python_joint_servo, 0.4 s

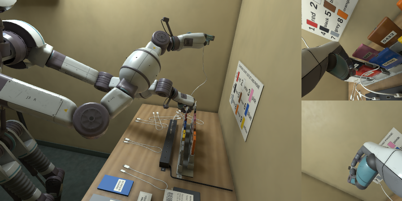R joints 77 10 -43 83 -5 -52 135, 967 81 629, 70 71 -1, 71 -70 -1, 2, tips 23 42 132, 27 73 136, 9 56 78. L joints 67 17 -51 72 2 -72 25, 934 125 190, 22 45 -86, -97 17 -16, 0, tips 21 -47 153, 25 -69 155, 9 -56 78. Torso joints 542. Base. Camera 611 -797 718, 9 89 -44, 100 -10 2
right.servo_j([1.337, 0.176, -0.748, 1.454, -0.090, -0.908, 2.359])
right.gripper.move(0.002)
right.move_thumb(0.023, 0.042, 0.132)
right.move_index(0.027, 0.073, 0.136)
right.move_middle(0.009, 0.056, 0.078)
left.servo_j([1.168, 0.290, -0.898, 1.255, 0.041, -1.250, 0.444])
left.gripper.move(0.000)
left.move_thumb(0.021, -0.047, 0.153)
left.move_index(0.025, -0.069, 0.155)
left.move_middle(0.009, -0.056, 0.078)
torso.move(0.542)
base.move(0.000, 0.000, 0.000)

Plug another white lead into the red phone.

right.gripper.move(0.000)
right.move_thumb(0.025, 0.050, 0.129)
right.move_index(0.028, 0.066, 0.133)
left.servo_j([1.168, 0.289, -0.895, 1.238, 0.044, -1.235, 0.443])
left.move_thumb(0.023, -0.061, 0.149)
left.move_index(0.027, -0.055, 0.150)
